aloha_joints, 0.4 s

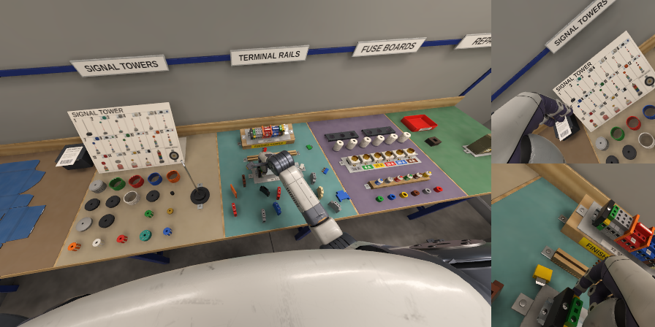R joints 9 13 -19 103 5 -69 23, 537 -150 54, 2 7 -100, 100 2 2, 29, tips 15 16 124, 15 76 125, 6 45 63, -10 43 56, -22 41 51. L joints -44 83 90 108 92 -99 12, 378 506 522, 0 0 -100, -100 0 0, 96, tips 15 12 123, 21 -106 124, 4 -106 125, -13 -107 122, -28 -104 102. Torso joints 822. Base. Head -9 54. Camera 122 -11 703, 58 -9 -81, -15 -99 0
[-0.763, 1.449, 1.574, 1.893, 1.605, -1.733, 0.202, 1.00, 0.015, 0.012, 0.123, 0.021, -0.106, 0.124, 0.004, -0.106, 0.125, -0.013, -0.107, 0.122, -0.028, -0.104, 0.102, 0.149, 0.221, -0.339, 1.790, 0.080, -1.211, 0.403, 0.30, 0.015, 0.016, 0.124, 0.015, 0.076, 0.125, 0.006, 0.045, 0.063, -0.010, 0.043, 0.056, -0.022, 0.041, 0.051, 0.822, 0.000, 0.000, 0.000, -0.149, 0.950]

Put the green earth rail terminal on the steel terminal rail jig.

[-0.763, 1.449, 1.574, 1.893, 1.605, -1.733, 0.202, 1.00, 0.015, 0.012, 0.123, 0.021, -0.106, 0.124, 0.004, -0.106, 0.125, -0.013, -0.107, 0.122, -0.028, -0.104, 0.102, 0.149, 0.220, -0.339, 1.789, 0.079, -1.211, 0.404, 0.36, 0.015, 0.012, 0.124, 0.015, 0.081, 0.126, 0.006, 0.044, 0.063, -0.010, 0.043, 0.056, -0.021, 0.041, 0.051, 0.822, 0.000, 0.000, 0.000, -0.146, 0.950]
